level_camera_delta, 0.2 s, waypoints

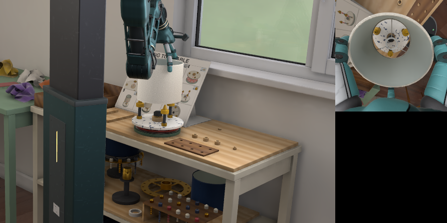R -5 386 2175, 0 100 0, -62 0 -79, 148, tips 0 -93 146, 81 47 146, -83 48 145. Base. Camera 1449, 1 25 97, 100 -6 0

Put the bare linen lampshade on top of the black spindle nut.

R501498499504500501500t500502501i499498501m502497501 B500500500
